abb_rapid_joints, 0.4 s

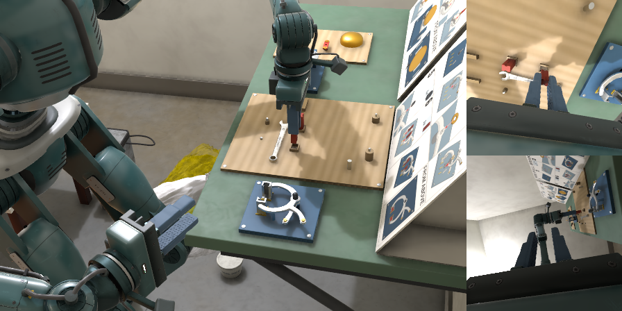R joints 77 72 -94 91 6 58 -19, 487 -231 993, 22 97 1, 0 1 -100, 25. L joints 91 43 -99 99 90 -81 -111, 473 187 850, 0 -2 -100, 22 -98 2, 12. Torso joints 324. Base. Camera 892 -768 1641, -39 66 -64, 89 45 -8
T_ROB_R: MoveAbsJ [77.4,71.7,-93.7,91.5,6.2,58.1,-18.5], vmax, fine, tool0;
T_ROB_R: g_MoveTo 25.4;
T_ROB_L: MoveAbsJ [90.9,43.0,-98.7,99.3,89.7,-81.1,-111.1], vmax, fine, tool0;
T_ROB_L: g_MoveTo 11.9;
Set_torso [324.3];
Set_base [0.0,0.0,0.0];

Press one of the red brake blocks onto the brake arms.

T_ROB_R: MoveAbsJ [77.9,71.9,-93.6,91.8,6.0,57.9,-17.9], vmax, fine, tool0;
T_ROB_L: MoveAbsJ [95.7,30.3,-97.6,94.5,94.4,-84.2,-104.3], vmax, fine, tool0;
T_ROB_L: g_MoveTo 0.0;
Set_torso [320.4];
Set_base [0.0,-0.1,0.0];
